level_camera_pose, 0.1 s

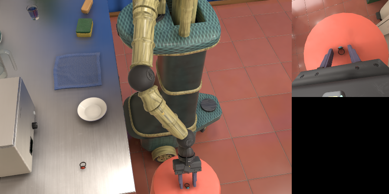R 165 1333 574, 7 86 -50, -99 0 -15, 46. Camera 1910, -1 79 62, 100 1 0
R541833394507586450401500485046

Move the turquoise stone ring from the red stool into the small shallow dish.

R541833394507586450401500485013
